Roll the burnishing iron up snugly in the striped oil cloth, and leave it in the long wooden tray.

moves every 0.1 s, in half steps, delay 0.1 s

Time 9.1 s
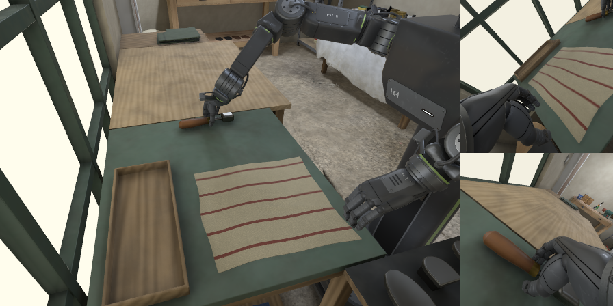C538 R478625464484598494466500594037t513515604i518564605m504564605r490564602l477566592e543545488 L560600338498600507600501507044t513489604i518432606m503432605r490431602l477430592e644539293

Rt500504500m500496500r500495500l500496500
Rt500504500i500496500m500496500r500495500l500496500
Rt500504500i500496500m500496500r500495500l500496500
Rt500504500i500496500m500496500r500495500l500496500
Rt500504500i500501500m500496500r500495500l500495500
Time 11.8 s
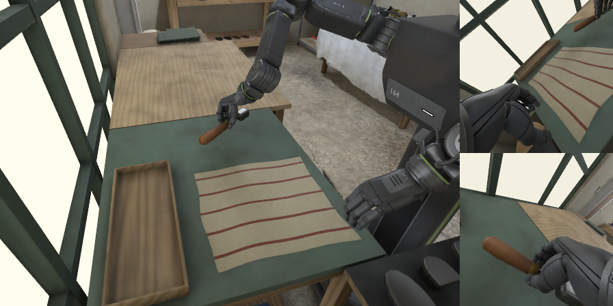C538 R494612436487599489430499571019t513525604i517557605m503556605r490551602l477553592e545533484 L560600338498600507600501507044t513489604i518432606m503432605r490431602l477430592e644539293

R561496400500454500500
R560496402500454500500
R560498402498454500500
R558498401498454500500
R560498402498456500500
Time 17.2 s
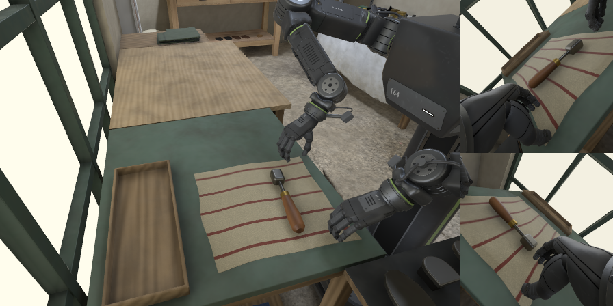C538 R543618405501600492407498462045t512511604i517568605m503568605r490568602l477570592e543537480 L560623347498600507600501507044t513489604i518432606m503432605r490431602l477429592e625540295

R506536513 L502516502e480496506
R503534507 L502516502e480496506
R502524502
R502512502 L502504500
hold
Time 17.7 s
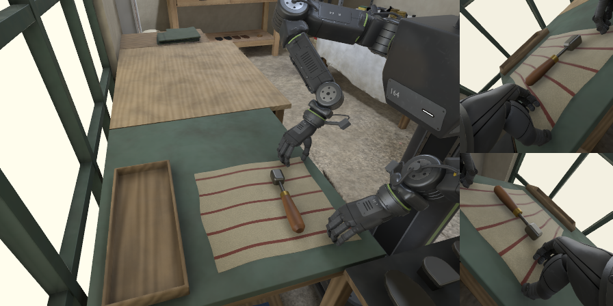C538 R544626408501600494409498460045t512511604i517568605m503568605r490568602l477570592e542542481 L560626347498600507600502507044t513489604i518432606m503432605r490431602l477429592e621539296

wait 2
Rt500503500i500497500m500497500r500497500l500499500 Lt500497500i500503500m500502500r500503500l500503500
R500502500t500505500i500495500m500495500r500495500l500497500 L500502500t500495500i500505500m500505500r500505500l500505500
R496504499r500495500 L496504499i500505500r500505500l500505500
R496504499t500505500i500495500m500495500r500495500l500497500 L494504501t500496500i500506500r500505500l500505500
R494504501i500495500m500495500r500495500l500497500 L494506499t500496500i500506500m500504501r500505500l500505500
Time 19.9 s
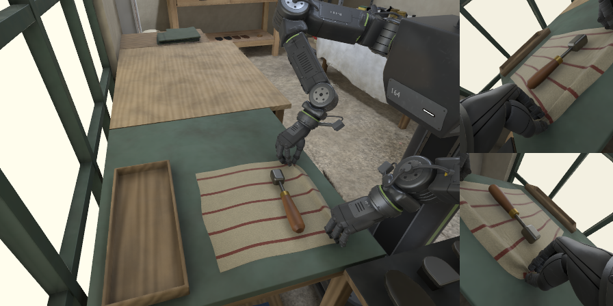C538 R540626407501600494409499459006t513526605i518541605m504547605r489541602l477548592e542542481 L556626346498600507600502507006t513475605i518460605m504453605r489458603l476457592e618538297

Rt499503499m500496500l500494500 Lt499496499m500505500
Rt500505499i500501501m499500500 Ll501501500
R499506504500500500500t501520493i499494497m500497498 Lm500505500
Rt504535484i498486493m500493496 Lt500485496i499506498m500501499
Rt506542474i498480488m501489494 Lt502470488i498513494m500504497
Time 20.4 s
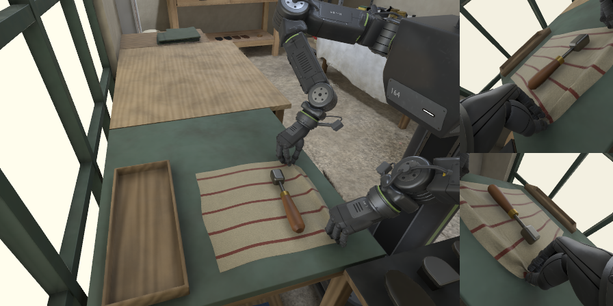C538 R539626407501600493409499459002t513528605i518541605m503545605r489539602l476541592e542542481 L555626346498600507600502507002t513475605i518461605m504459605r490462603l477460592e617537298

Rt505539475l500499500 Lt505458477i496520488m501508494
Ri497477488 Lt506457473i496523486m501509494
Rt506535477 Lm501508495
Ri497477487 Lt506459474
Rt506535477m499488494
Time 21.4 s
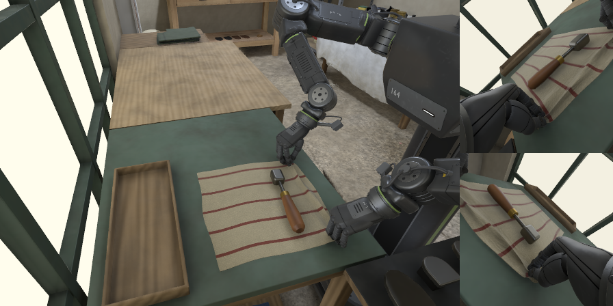C538 R539626407501600493409498459000t513535603i518541605m507545605r489539602l476540592e542542481 L555626346498600507600502507000t513470605i518459605m503460604r490462603l477460592e618538297

R500502502 L498500500
R494488501500504498500 L490480500500504500500
R487472502500510498500 L478456498500510498500
R478458500501514494500 L464436497501514494500
R469452500502516488500 L454430495500516490500
R458456498502516482500 L438436494501514486500e451398572
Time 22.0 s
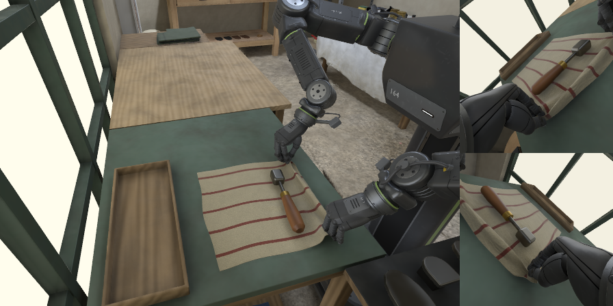C538 R537623407503600494407500463000t513535603i518541605m507545605r489539602l476540592e543539482 L552621345500600507600500502000t514470605i518459605m503460604r490462603l477460592e617531300

R449466498502516478500 L426448492502514482500e431402590
R445478497503516476500 L416470492502512480500e419438588
R445486497503514476500r500499500 L410492492502512480500e426504543
R450496496501512476500 L414518493502512478500e435572497
R456504495501512476500 L424540493503514472500
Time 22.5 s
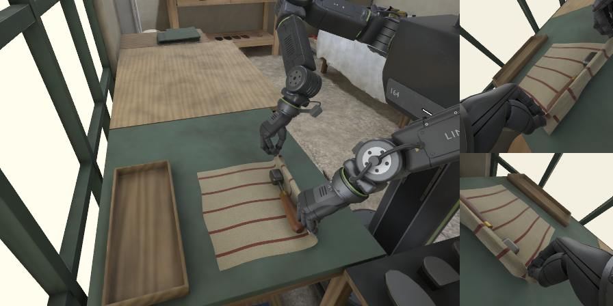C538 R528616406516599495405514474000t513535603i518541605m507545605r489539602l476540592e544534482 L538612343513599507599488493000t514469605i518458605m503460604r490462603l477460592e604516315

R466510495501510476500 L446556493504512470500
R478510500500508478500 L466562497503510472500
R489508502501504484500 L486548499502506480500
L496526501
hold
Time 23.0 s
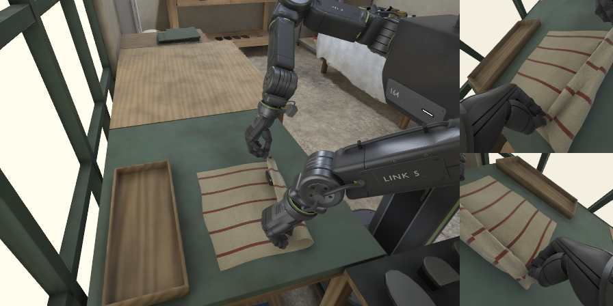C538 R520617405533594494407532481000t513535603i518540605m507545605r489538602l476540592e543537480 L525621342533594507594469484000t514469605i518458605m503460604r490462603l477460592e592534314

L504502501
hold
Rt505535478 Lt505459475
Rt504527485i498487493m497493496r499506501l498505501 Lt503468483i497516492m501502498r499493501l498495501
Rt501501499i500507501m497509501r498521502l497518503 Lt500494497i499493500m500484502r498482502l496482503
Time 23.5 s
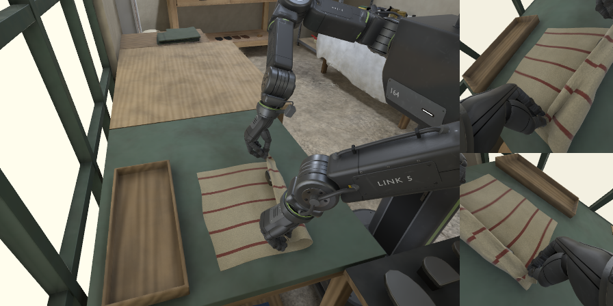C538 R520618405535593494408534482000t513536603i518541605m507546605r489538602l476540592e543538480 L524623342535593507593466483000t514469605i518458605m503460604r489462603l477460592e591535314

Rt500475502i501529502m497522501r499532501l500527501 Lt499520501i501473501m500475502r500468500l499473501
Rt500467502i500531500m498523501r501526500l501527499 Lt499528500i500471500m500473501r499471499l502476500
Rt500469501i499525498m499517500r502513498 Lt499529501i499476499m500481500r501482498l502482498
Rt500485499i499511498m499510499r501508498l502508498 Lt500514499m500488499r501492499l501489498
Rt500496499i499503499m500505499l501506498 Lm500495499l501494498
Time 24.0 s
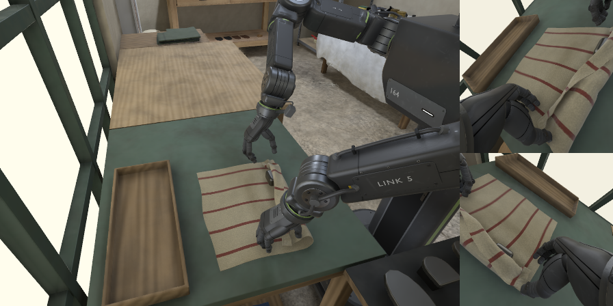C538 R520618405535593494408534482052t513507605i518572605m503569606r489569603l475571593e543538480 L524623342535593507593466483051t512493605i518429606m503430606r488428603l476429593e591535314

Li500499500
hold
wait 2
R502498502
R502488500500500502500 L500486502
R500474498497500504500 L500470502500498502500
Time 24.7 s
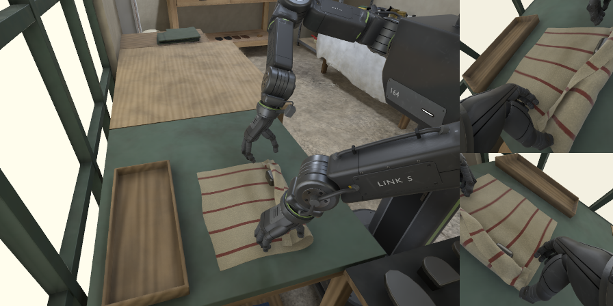C538 R520618405535593494408534482056t512505604i517573605m503573605r489574602l477572593e543538480 L524623342535593507593466483056t513495604i518427605m503427605r489427603l477425591e591535314

R505466495497498506500 L501458504501498504500
R509466494496496509500 L507456507500496508500
R520476490495494513500 L518462514502494513500
R527486485495492517500e505482495 L527470518503490517500
R536494483492490521500e504484491 L534478523504488521500e538468485
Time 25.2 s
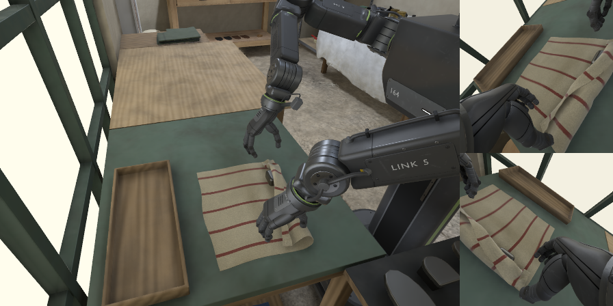C538 R521612404531595492406528479056t512505604i517573605m503573605r489574602l477572593e544534481 L525616343531595508594470485056t513495604i518427605m503427605r489427603l477425591e595530313

R538498481491490523500 L538484526506488524500e538474485
R541502479493492523500 L541488529505488525500e538478485
R541504479493492523500 L543490531506490524500e536488481
R543504476493494523500 L546496534504494523500e536506472
R544506474495496524500 L548502536502496523500
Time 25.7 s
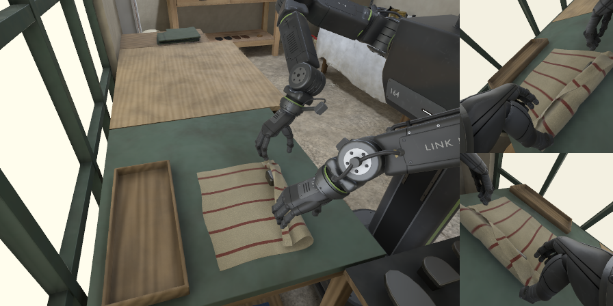C538 R529612399513598489405510471056t512505604i517573605m503573605r489574602l477572593e545532479 L533612349512598513599489494056t513495604i518427605m503427605r489427603l477425591e603524310

R542506474496498522500 L546504536499498524500
R539504477496500520500 L540502534500498522500
R534504480497500516500 L533502529498498520500
R527506485497500514500 L528504524499500516500e514528482
R514510491 L515510517e499516494
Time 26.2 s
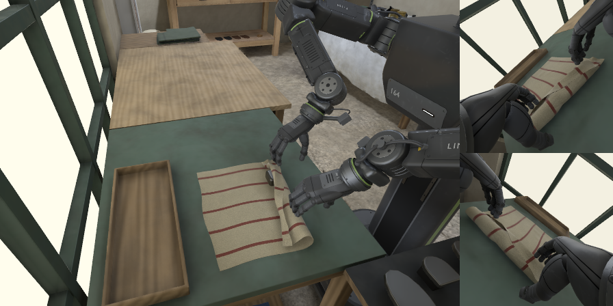C538 R537613394499599486405494470056t512505604i517573605m503573605r489574602l477572593e544533472 L541613356495599513600505495056t513495604i518427605m503427605r489427603l477425591e611532302

R499516496499500506500 L500516510e485506505
R486522497 L487522504500500502500e475498511
R480526500 L480524500e468496518
R478524500 L478522500e468498518
R478520500 L476520497
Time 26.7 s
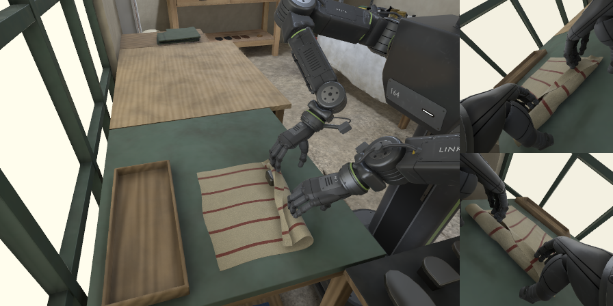C538 R535618392495599486405491470056t512505604i517573605m503573605r489574602l477572593e543537468 L540618357492599513600509495056t513495604i518427605m503427605r489427603l477425591e608534303

R476518499 L476518497
R476516499 L476516497
R476520499i501500500 L476518499
R476524499 L476518499
R478528500m499502502 L478516498
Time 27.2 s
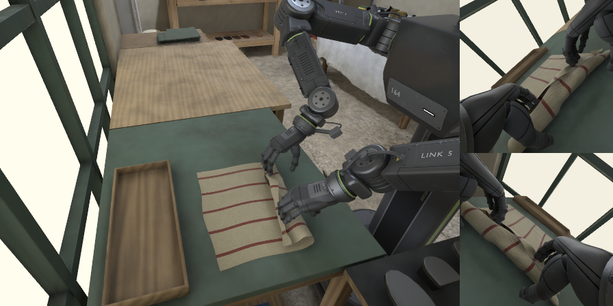C538 R530620391494599485405489470054t512505604i517571605m504571603r489573602l477572593e542539468 L535622356492599513599509495056t513495604i518427605m503427605r489427603l477425591e603535305

R480532500i501503501 L480514498
R485532501m498503504 L486510499
Rm498502504r501500500 L490506500
Rm497498504
Ri500497500m499497501
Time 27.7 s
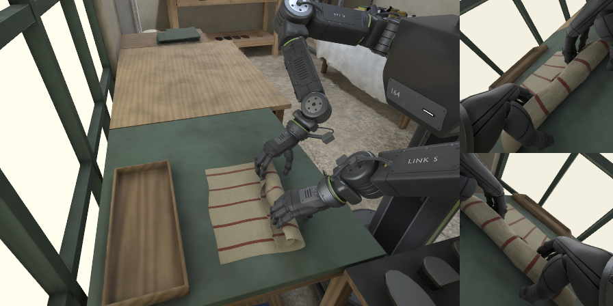C538 R526624391494599485405489470058t512505604i518575606m503576606r490574602l477572592e542542468 L531625356492599513600508495056t513495604i518426605m503427605r489427603l477425591e600538306

Rm500498499r500499500
Rm501498498l500503499
Ri499499500
hold
R502500500i499498500
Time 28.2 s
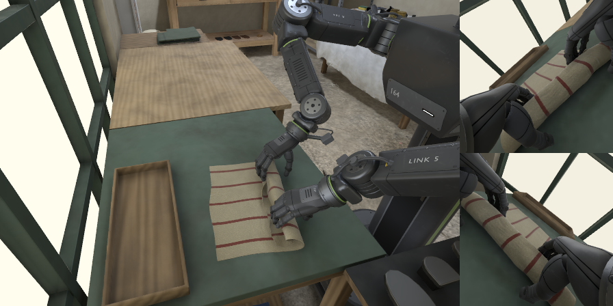C538 R527624391495599486405491470056t512505604i518574605m503573605r490573602l477573592e542542468 L531624356492599513599509495056t513495604i518427605m503427605r489427603l477425591e600537306

Ri500499500
hold
hold
R496484501 L496486501
R492470500 L492470500
R496450501 L496450501
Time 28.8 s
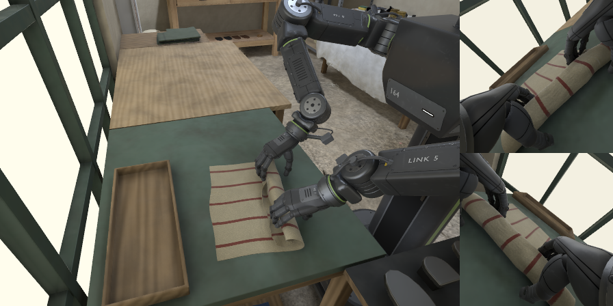C538 R526623391495599486405491470056t512505604i517574605m503573605r490573602l477574592e542542468 L531623356492599513600509495056t513495604i518427605m503427605r489427603l477425591e600537306

R509440504 L510440502
R533448507e511458506 L534448505
R553468508 L553468508
R552494506 L551494508
R536514505 L536514505
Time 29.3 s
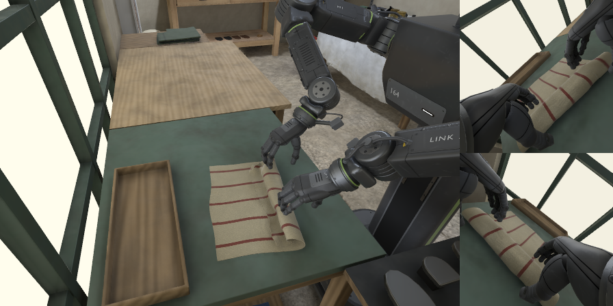C538 R531614392495599485405491470056t512505604i517573605m503573605r490573602l477574592e543534469 L536613357492599513599509495056t513495604i518427605m503427605r489427603l477425591e605529306

R510524502 L510526502
R492528500 L492528500
R480524500 L480524500
R476522499 L476520499
R476518499 L476518499
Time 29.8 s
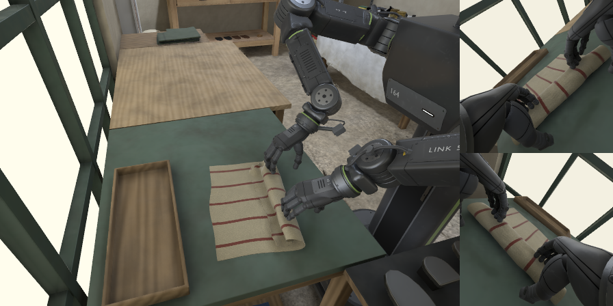C538 R532619392495599485405491470055t512505604i517573605m503572605r490573602l477574592e543537468 L536619356492599513600509495056t513495604i518427605m503427605r489427603l477425591e605533305

R476522499m500502501 L476518499
R476526499m500504502 L476520497m500500501
R474530499m499506503 L476522497
R476534499 L478524498
R480534500m499507505r499501501 L478516498t500499500
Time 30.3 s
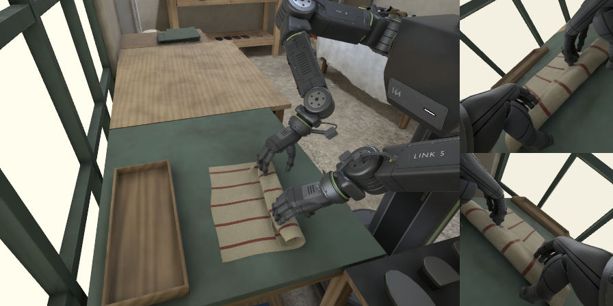C538 R527619391493599485405488470054t512505604i518573605m504570602r490573602l477574592e542539468 L532622356492599513599509495056t513495604i518427605m504427605r489427603l477425591e601536306

R485518501m499502504 L482494498
R490476500i500498500m500499501 L488468500
R500448502m500497499 L500446502
R512438502 L511438504
R533448507m500498499 L533450507
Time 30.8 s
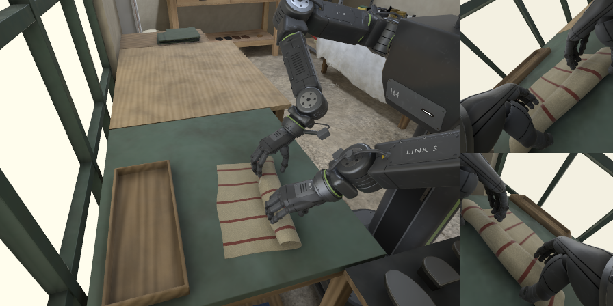C538 R523620391495599486405491470057t512505604i517573605m503575606r489574603l477574592e542539468 L528620355492599513599509495055t513494604i518427605m504427606r489427603l477425591e600533308

R551468508r500500499e508470502 L551470508
R551494508 L551496508
R536514505 L536514505
R510524502 L510524502
R490528500 L490526500
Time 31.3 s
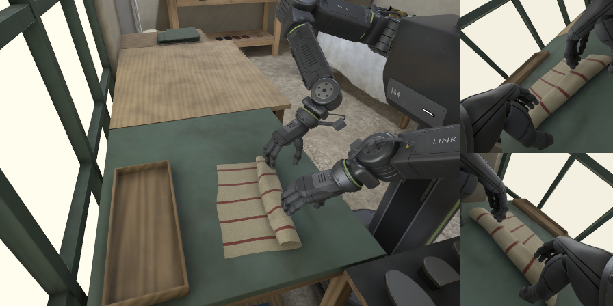C538 R532615392495599485405491470055t512505604i518573605m503573605r489574602l477574592e543534469 L536615356492599513599509495055t513494604i518427605m504427606r489427603l477425591e606530305

R480524500 L480524500
R478522500 L478520500
R478518500 L478518500
R476518497 L478518498
R474522497 L476522497
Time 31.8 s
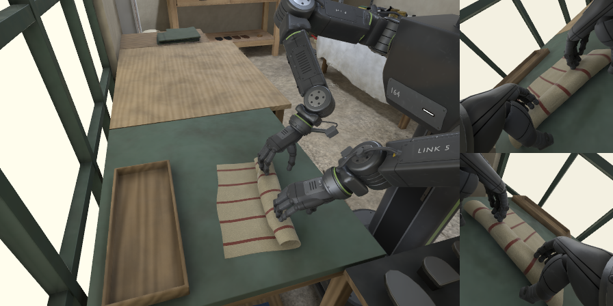C538 R528619391495599485405490470055t512505604i518573605m504572604r489574602l477574592e542538468 L532619356491599513599509495055t513494604i518427605m504428605r489427603l477425591e602533306

R474526499 L474524497
R478530500m500505503 L476524497
R482530500m499506504 L480520498
R486516499m499502504 L482500498
R488486500 L486474499
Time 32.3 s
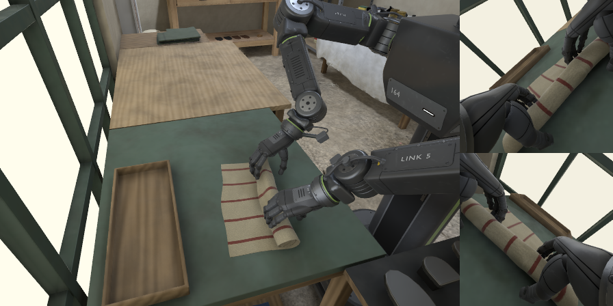C538 R523622390493599485405489470059t512505604i518576605m504577605r489575602l477574592e542540467 L527623355492599513599509495056t513494604i518426605m504426606r489427603l477425591e598536308

R498450502i500498500m500498500 L498446502i500501500
R513436505 L513436505e513442515
R535446507m500498499 L535448507
R553468508 L551468508
R549494508 L550496506
